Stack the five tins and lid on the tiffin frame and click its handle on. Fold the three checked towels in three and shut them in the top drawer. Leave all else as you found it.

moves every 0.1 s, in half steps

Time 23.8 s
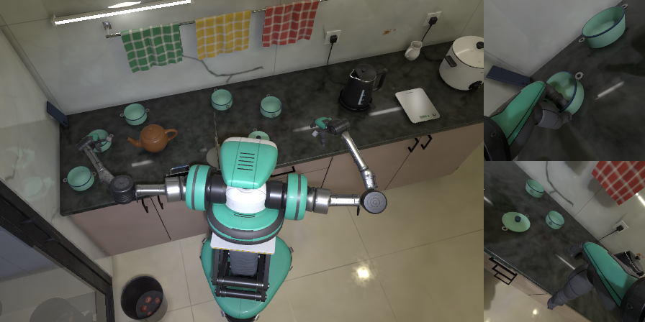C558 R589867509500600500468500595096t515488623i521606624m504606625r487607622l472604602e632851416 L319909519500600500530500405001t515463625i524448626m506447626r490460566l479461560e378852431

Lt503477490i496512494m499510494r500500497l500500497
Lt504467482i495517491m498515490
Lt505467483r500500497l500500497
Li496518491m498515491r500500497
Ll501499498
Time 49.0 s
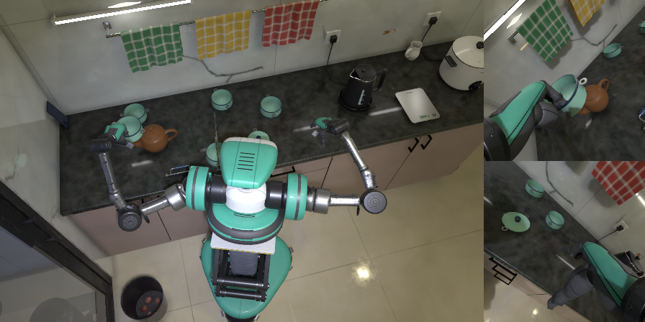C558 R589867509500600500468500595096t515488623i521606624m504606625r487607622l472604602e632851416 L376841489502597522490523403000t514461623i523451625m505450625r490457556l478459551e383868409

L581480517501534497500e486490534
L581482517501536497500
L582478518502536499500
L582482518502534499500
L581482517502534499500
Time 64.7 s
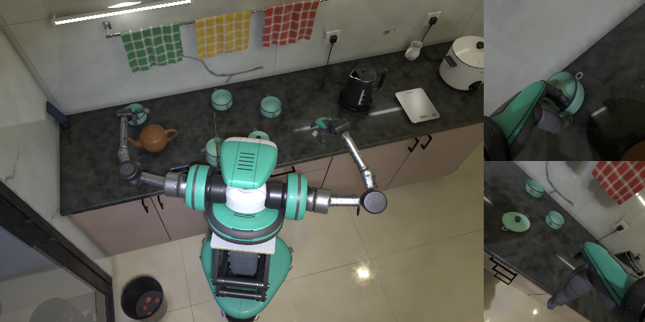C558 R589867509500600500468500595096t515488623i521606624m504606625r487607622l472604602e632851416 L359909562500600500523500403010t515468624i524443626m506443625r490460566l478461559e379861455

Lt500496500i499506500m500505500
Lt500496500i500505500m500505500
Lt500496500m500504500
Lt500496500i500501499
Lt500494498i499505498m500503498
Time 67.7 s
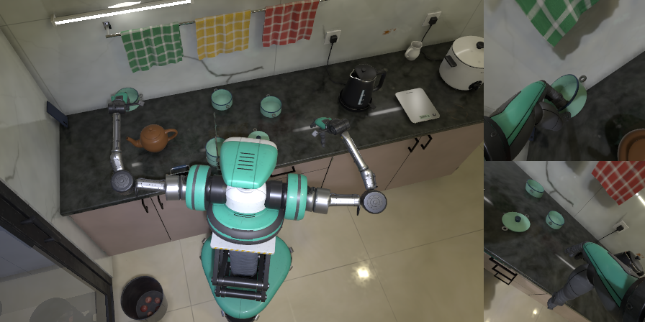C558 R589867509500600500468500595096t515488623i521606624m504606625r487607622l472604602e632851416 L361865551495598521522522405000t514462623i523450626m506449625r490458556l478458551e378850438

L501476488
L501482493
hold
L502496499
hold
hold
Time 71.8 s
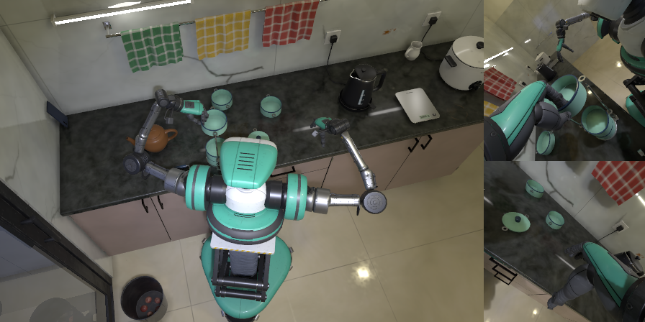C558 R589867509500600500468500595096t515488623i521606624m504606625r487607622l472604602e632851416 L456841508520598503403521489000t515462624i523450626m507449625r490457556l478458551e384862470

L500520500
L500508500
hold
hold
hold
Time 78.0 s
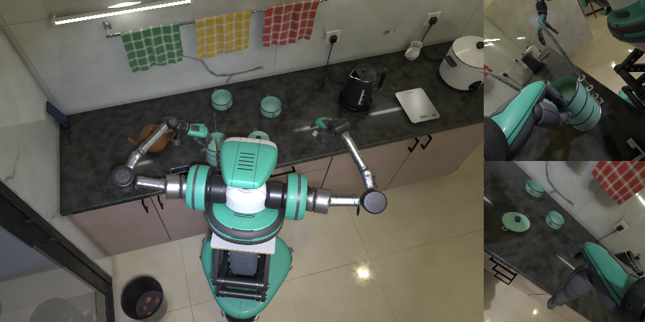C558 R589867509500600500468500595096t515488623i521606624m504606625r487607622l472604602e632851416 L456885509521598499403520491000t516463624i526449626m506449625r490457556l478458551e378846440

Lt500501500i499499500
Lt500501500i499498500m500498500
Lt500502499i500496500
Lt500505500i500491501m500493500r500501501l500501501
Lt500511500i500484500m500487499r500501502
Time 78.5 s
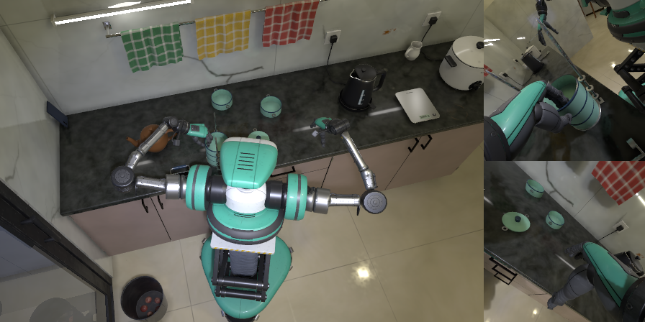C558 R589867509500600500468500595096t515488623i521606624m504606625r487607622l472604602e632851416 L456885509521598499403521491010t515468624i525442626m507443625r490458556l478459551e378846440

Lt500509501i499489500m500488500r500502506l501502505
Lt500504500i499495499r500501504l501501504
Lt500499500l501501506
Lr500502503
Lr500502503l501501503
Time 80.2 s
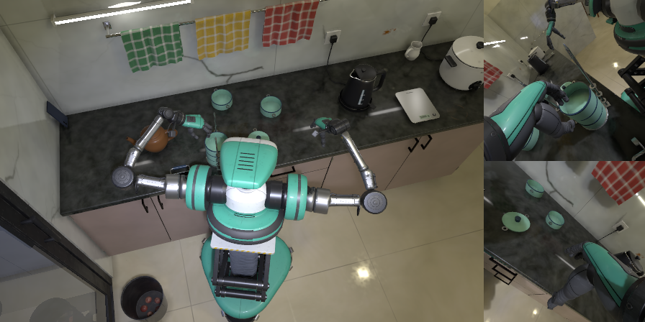C558 R589867509500600500468500595096t515488623i521606624m504606625r487607622l472604602e632851416 L452869512521598500403521488040t515481624i524426626m507426626r490460566l478461560e378848443

L448484561500486500500
L445502572500482500500
L448510574501480502500
L462516578503480501500
L477522582503480501500
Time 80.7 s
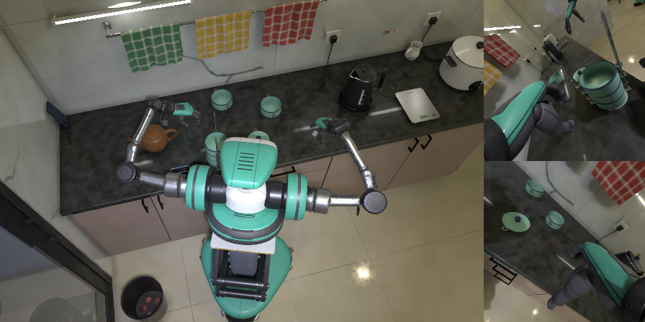C558 R589867509500600500468500595096t515488623i521606624m504606625r487607622l472604602e632851416 L440871532521598504406521472040t515481624i524426626m507426626r490460566l478461560e378857453

L497528585503478501500
L515530585503478501500
L528532580503478501500
L536534578503480501500
L540536576503480501500
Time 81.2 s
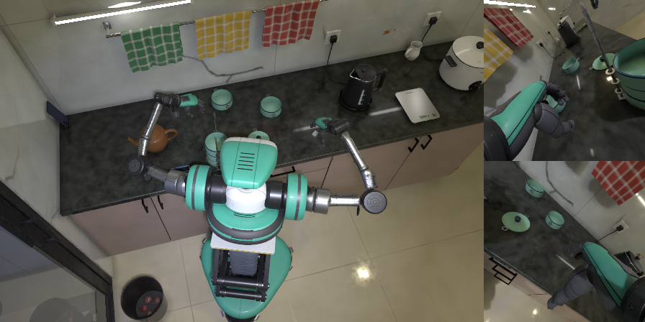C558 R589867509500600500468500595096t515488623i521606624m504606625r487607622l472604602e632851416 L445880554519598508413521455040t515481624i524426626m507426626r490460566l478461560e385872470

L540534576503480501500
L540534576503480501500
L540534576504480500500
L540536576504480500500
L539534575504480500500e540510542
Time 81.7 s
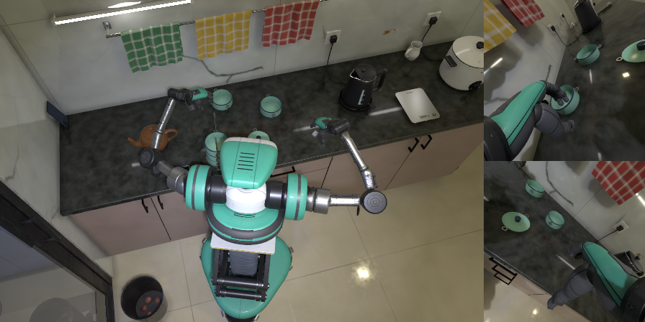C558 R589867509500600500468500595096t515488623i521606624m504606625r487607622l472604602e632851416 L455889574518598512423521440040t515481624i524426626m507426626r490460566l478461560e396879484

L538530568503482501500e538506539
L533526559503484501500
L526522550504486500500
L520516539504490500500
L514512527503494501500
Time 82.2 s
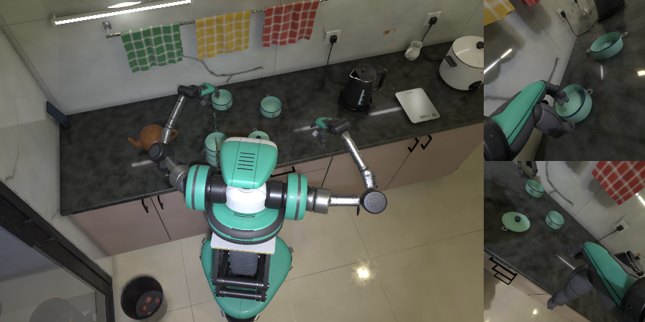C558 R589867509500600500468500595096t515488623i521606624m504606625r487607622l472604602e632851416 L462896588516598515430522432040t515481624i524426626m507426626r490460566l478461560e405881493

L508506516502496499500
hold
L501500502
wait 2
L500514500501498502500
L500532500
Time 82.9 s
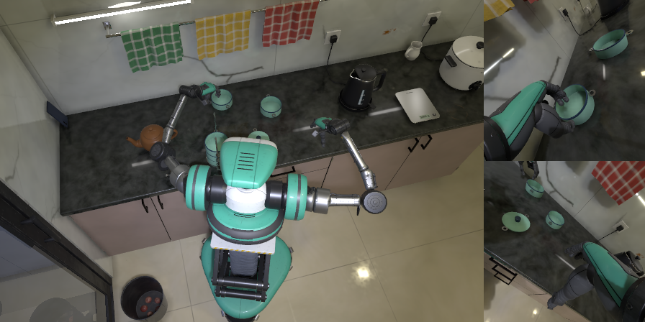C558 R589867509500600500468500595096t515488623i521606624m504606625r487607622l472604602e632851416 L462897590516597516432522431040t515481624i524426626m507426626r490460566l478461560e406882494

L500546500
L500548500
L500540500
L500528500
L500514500
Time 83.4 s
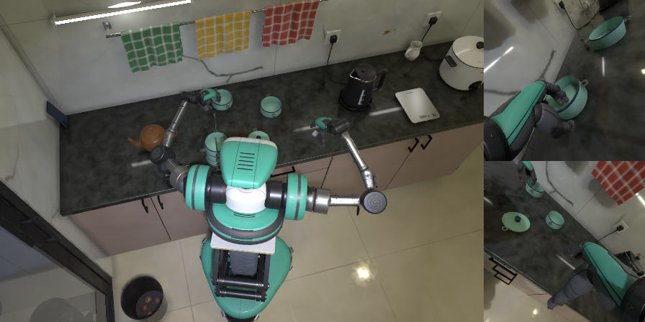C558 R589867509500600500468500595096t515488623i521606624m504606625r487607622l472604602e632851416 L462908590515598516432522430040t515481624i524426626m507426626r490460566l478461560e406886492

hold
hold
hold
Lt500495501i500506500m500506500
hold
Lt500495500i500506500m500506500
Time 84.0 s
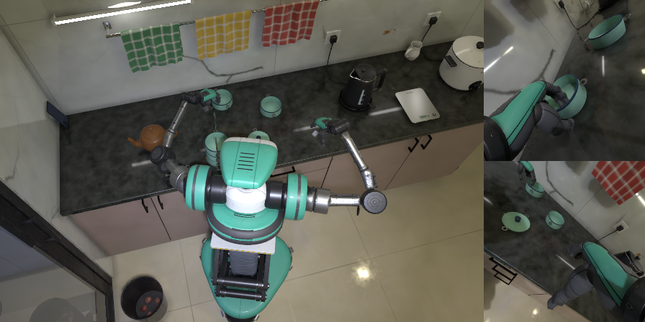C558 R589867509500600500468500595096t515488623i521606624m504606625r487607622l472604602e632851416 L462909590515598516432522430031t515477625i524431626m507431626r490460566l478461560e406886491

Lt500494500i500506500m500506500
Lt500494500i500506500m500506500
Lt500495500i500506500m500506500
Lt500495500i500506500m500506500
Lt500494500i500506500m500506500
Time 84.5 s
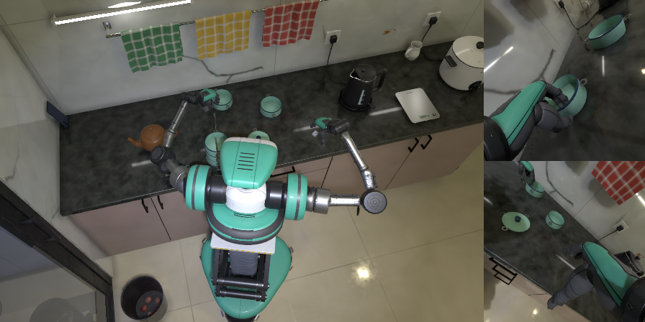C558 R589867509500600500468500595096t515488623i521606624m504606625r487607622l472604602e632851416 L462909590515597516432522430014t515469625i524440626m507440626r490460566l478461560e406886491

Lt500494500i500506500m500506500
Lt500494500i500506500m500506500
Lt500494500i500506500m500506500
Lt500494499i500505499m500505499
Lt500493498i499504498m499503498
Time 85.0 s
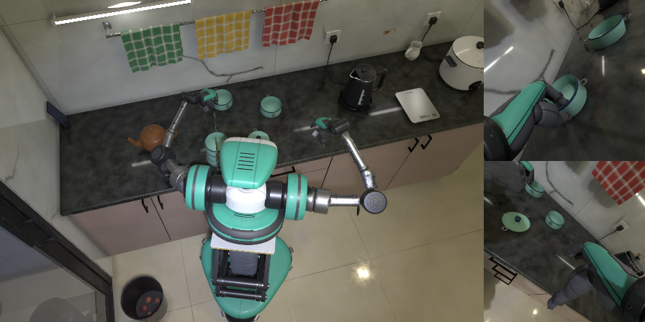C558 R589867509500600500468500595096t515488623i521606624m504606625r487607622l472604602e632851416 L462909590515597516432522430000t515462625i524448626m507447626r490460566l478461560e406886491

Lt502481492i498509496m499509495r500500498l501500498
Lt504470485i496514493m498515491r500500497
Lt504467482i495516492m498517490r500500497l501499497
Lt504468483i495517492r500500497
Lr500500497l501500498
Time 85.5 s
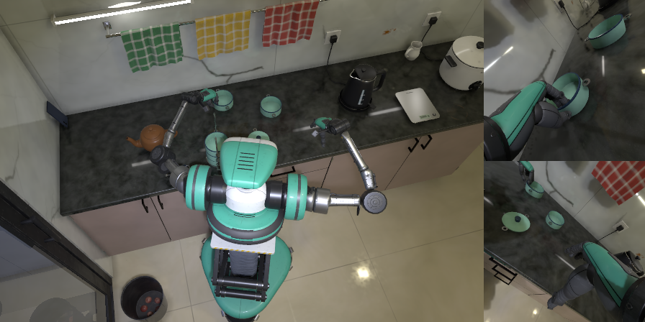C558 R589867509500600500468500595096t515488623i521606624m504606625r487607622l472604602e632851416 L462909590515598516432522430000t516460624i526450625m507447626r490460562l479460556e406886491

Li493514494r500500497l500500498
Li494514493m497518489r500500497l500500498
hold
L499498498i498517491r500499497l500499498
hold
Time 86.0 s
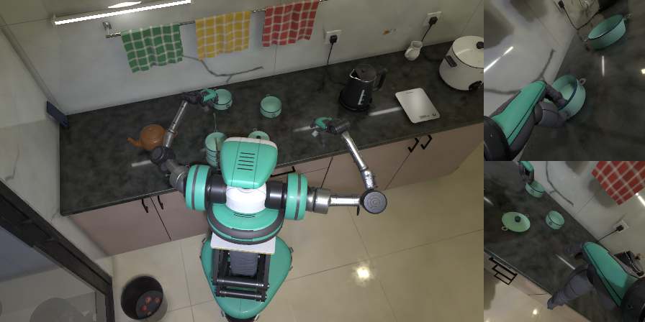C558 R589867509500600500468500595096t515488623i521606624m504606625r487607622l472604602e632851416 L462909590515598516432522430000t515459624i522449625m506448625r490459558l478460553e406886491

hold
L500490500i497517492r500499499l500499498
L500482500
L500470500
L501460497i494515493r499499499
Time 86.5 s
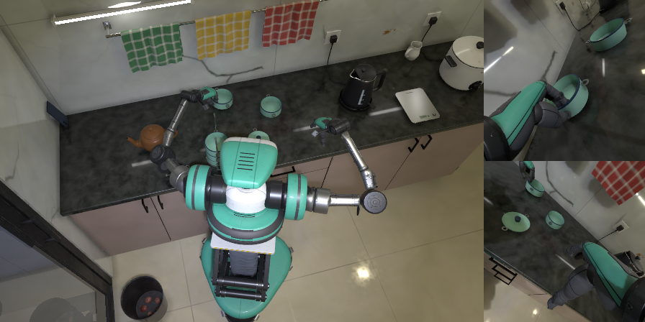C558 R589867509500600500468500595096t515488623i521606624m504606625r487607622l472604602e632851416 L462904590515598516432522430000t516460624i526450625m507448625r490458556l478458551e406885492

L500448496
L496440493
L491438482
L488440472500502500500e480476492
L483444464500504500500e475476486
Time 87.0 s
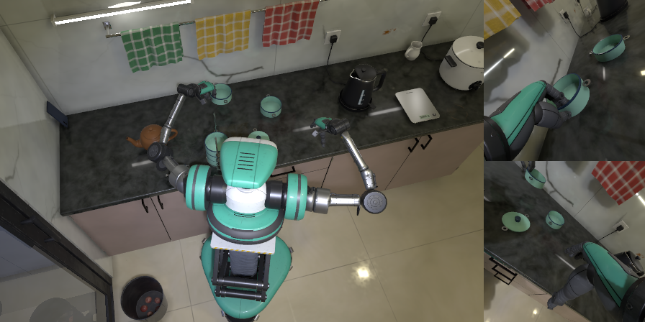C558 R589867509500600500468500595096t515488623i521606624m504606625r487607622l472604602e632851416 L460889585515598516431522431000t516460624i527451625m507448626r490458556l478458551e404880492

L481448458499506498500
L480450456
L480452456500504500500
L480452456500506500500
L480452456t505467483r500499500
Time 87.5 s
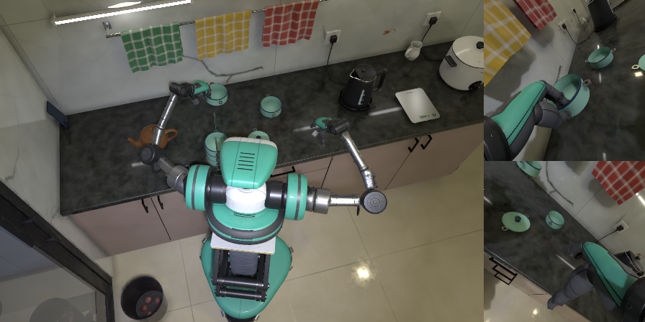C558 R589867509500600500468500595096t515488623i521606624m504606625r487607622l472604602e632851416 L455876574516597516428522434000t516460624i527451625m507448626r490457556l478458551e397875487

L481456460499504498500
L484462465499504498500
L488470472
L491476478500502500500
L493482486500502500500i492515492
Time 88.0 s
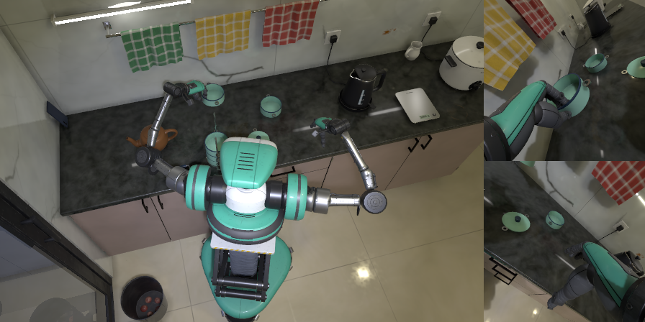C558 R589867509500600500468500595096t515488623i521606624m504606625r487607622l472604602e632851416 L452868566517597515427523436000t516460624i527451625m507448626r490457556l478458551e393872483

L494488489
L497494495
hold
hold
L500488496500502500500
L498476492
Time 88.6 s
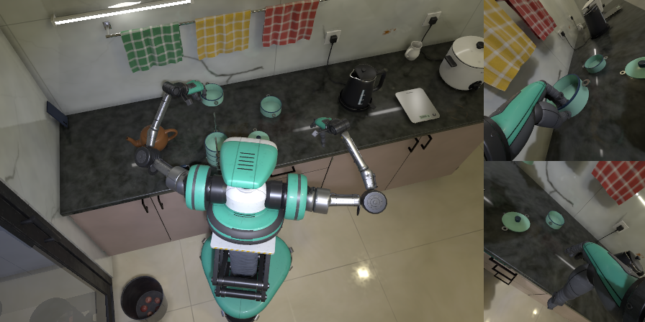C558 R589867509500600500468500595096t515488623i521606624m504606625r487607622l472604602e632851416 L451867565517597515426522436000t515460624i525450625m507448626r490457556l478458551e393872483

L498460488502502499500
L497448486501502497500
L496432479499504498500t506467483m498518488
L496420475500506500500
L496412471502506499500e512462519
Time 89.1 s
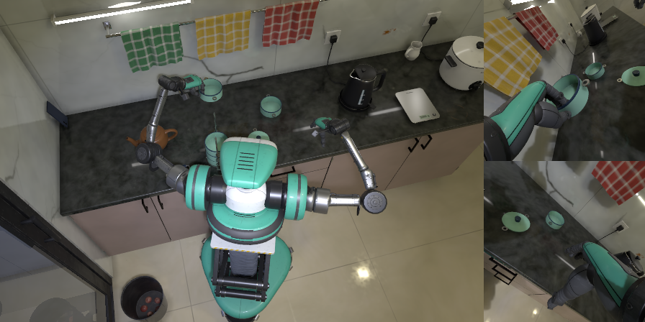C558 R589867509500600500468500595096t515488623i521606624m504606625r487607622l472604602e632851416 L450851561518597514424523439000t515460624i525450625m506448625r490457556l478458551e395867486

L497412468502506499500e510458515
L498416458501508497500
L499422446501508497500
L502434434501508497500
L507448422502510499500
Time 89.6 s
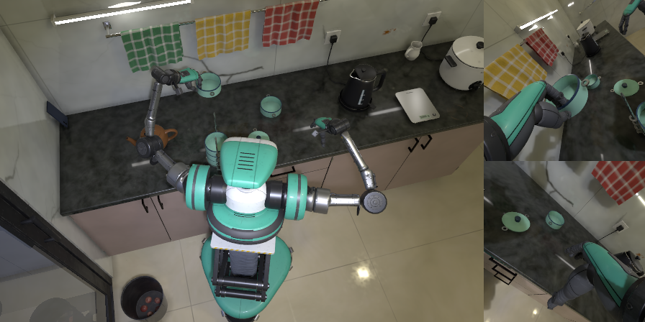C558 R589867509500600500468500595096t515488623i521606624m504606625r487607622l472604602e632851416 L450830548521597514421525444000t515460624i525450625m506448625r490457556l478458551e397858488

L508462415502512499500
L509474410501512497500
L513486408501512497500
L513492408501512497500
L513496408499512498500e473506465
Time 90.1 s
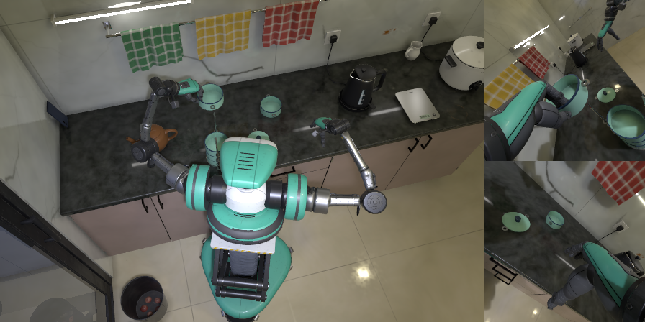C558 R589867509500600500468500595096t515488623i521606624m504606625r487607622l472604602e632851416 L453824524523596514416527453000t515460624i525450625m506448625r490457556l478458551e392858483

L513502408499512498500t507467483i494517491
L512522419499510498500
L509544435498508496500
L505548461498506496500
L502542486e468500422
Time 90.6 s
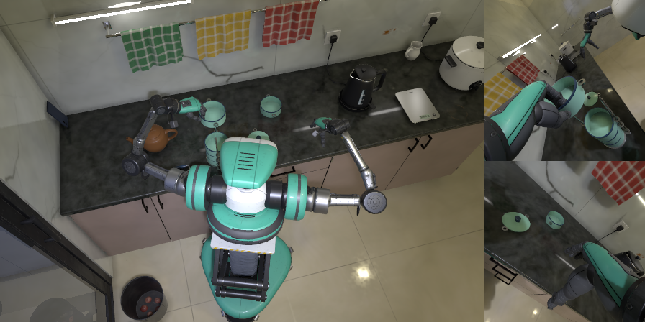C558 R589867509500600500468500595096t515488623i521606624m504606625r487607622l472604602e632851416 L456831505526596512413528460000t515459624i522448625m506449625r490457556l478458551e383861467

L504538498500502500500e477496433
Re500500500 L504536498e489512465
L502540499e504546507
L499538503t506468483i497518491
L496530502
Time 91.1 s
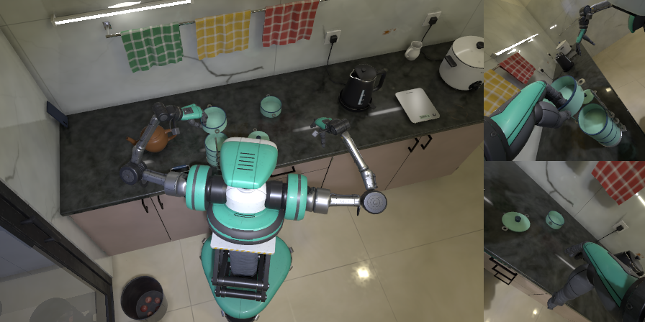C558 R589867509500600500468500595096t515488623i521606624m504606625r487607622l472604602e632851416 L457842505526596512413529461000t515459624i522449625m506449624r490457556l478458551e381868462

L497520499
hold
L502502499
Lt505468483i495518491m499516491
L500500500
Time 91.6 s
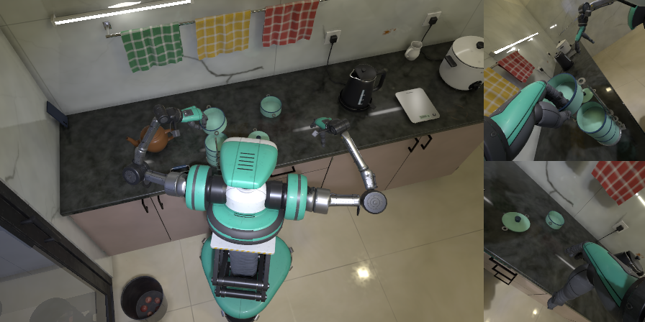C558 R589867509500600500468500595096t515488623i521606624m504606625r487607622l472604602e632851416 L456844505526596512413529461000t516460624i523449625m506449624r490457556l478458551e382872463

hold
hold
hold
L500498500
L500494500
L500486500
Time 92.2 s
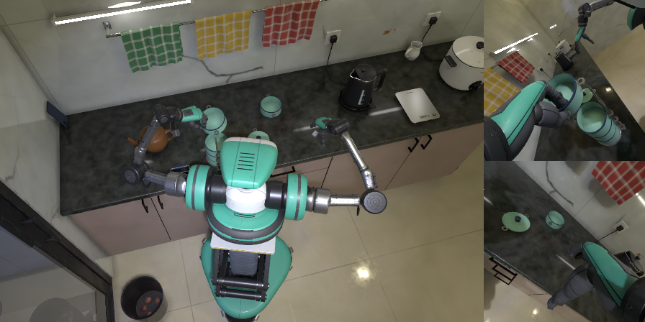C558 R589867509500600500468500595096t515488623i521606624m504606625r487607622l472604602e632851416 L456844505526596512412528461000t516460624i522449625m506449624r490457556l478458551e382872463

L500478500
L500472500
L502470499e490458480
L501472497t504468483m498515490e493462483
L499478498e497480495
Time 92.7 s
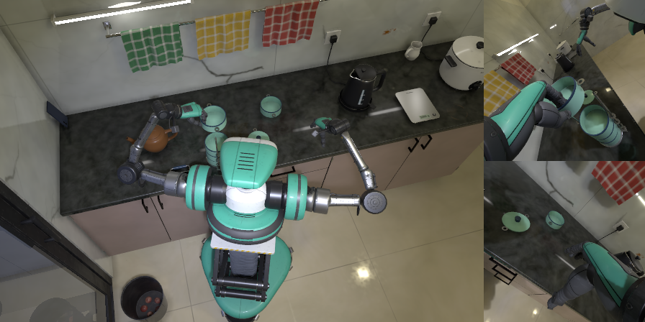C558 R589867509500600500468500595096t515488623i521606624m504606625r487607622l472604602e632851416 L456837505525596512412528461000t516459624i522448625m507449625r490457556l478458551e380861459

L498484501e502494508
hold
hold
L502498499
hold
